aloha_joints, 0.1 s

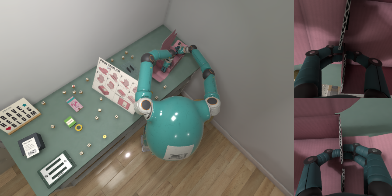R joints 89 37 -56 39 101 -48 45, 768 -124 818, 44 53 -72, 77 -63 1, 0, tips 0 -9 128, 12 6 128, -12 5 131. L joints 125 25 -113 68 -61 62 21, 550 -21 814, -1 0 -100, 79 -61 0, 0, tips 0 9 128, 12 -5 131, -12 -7 129. Torso joints 412. Base. Camera -311 359 2133, 40 -14 -91, -6 -99 12
[2.180, 0.430, -1.977, 1.192, -1.058, 1.079, 0.367, 0.00, 0.000, 0.009, 0.128, 0.012, -0.005, 0.131, -0.012, -0.007, 0.129, 1.561, 0.652, -0.974, 0.685, 1.769, -0.844, 0.789, 0.00, 0.000, -0.009, 0.128, 0.012, 0.006, 0.128, -0.012, 0.005, 0.131, 0.412, 0.000, 0.000, 0.000]

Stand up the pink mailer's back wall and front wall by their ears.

[2.188, 0.425, -1.975, 1.197, -1.060, 1.082, 0.365, 0.00, 0.000, -0.007, 0.117, 0.012, 0.008, 0.121, -0.012, 0.008, 0.122, 1.541, 0.636, -0.957, 0.664, 1.785, -0.827, 0.747, 0.00, 0.000, 0.006, 0.117, 0.012, -0.008, 0.121, -0.012, -0.008, 0.121, 0.411, 0.000, 0.000, 0.000]
